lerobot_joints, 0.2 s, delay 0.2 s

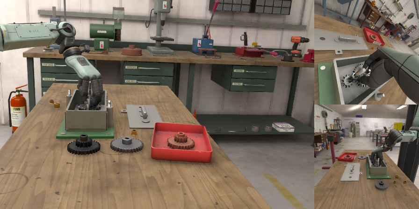R joints 33 11 82 -37 -91 86, 423 -363 60, 0 0 -100, -51 -86 0, 27, tips 21 32 148, 30 78 149, 8 77 150, -13 52 67. Torso joints 834. Base. Camera -639 -775 364, 95 15 -26, 17 -98 6
{"j1.pos": 32.5, "j2.pos": 11.3, "j3.pos": 82.1, "j4.pos": -36.9, "j5.pos": -91.5, "j6.pos": 86.5, "grip.pos": 23, "thumb_x.pos": 20.8, "thumb_y.pos": 32.2, "thumb_z.pos": 148.3, "index_x.pos": 30.3, "index_y.pos": 78.4, "index_z.pos": 149.5, "middle_x.pos": 7.6, "middle_y.pos": 77.3, "middle_z.pos": 149.6, "ring_x.pos": -13.4, "ring_y.pos": 52.0, "ring_z.pos": 67.4, "t1.pos": 834.1, "forward.pos": 0.0, "left.pos": 0.0, "turn_left.pos": 0.0}

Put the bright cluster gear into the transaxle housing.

{"j1.pos": 32.5, "j2.pos": 11.4, "j3.pos": 81.6, "j4.pos": -36.9, "j5.pos": -91.1, "j6.pos": 86.8, "grip.pos": 10, "thumb_x.pos": 23.0, "thumb_y.pos": 67.3, "thumb_z.pos": 135.3, "index_x.pos": 27.6, "index_y.pos": 61.1, "index_z.pos": 143.5, "middle_x.pos": 7.3, "middle_y.pos": 60.3, "middle_z.pos": 142.3, "ring_x.pos": -13.4, "ring_y.pos": 52.1, "ring_z.pos": 67.5, "t1.pos": 834.2, "forward.pos": 0.1, "left.pos": 0.0, "turn_left.pos": 0.0}
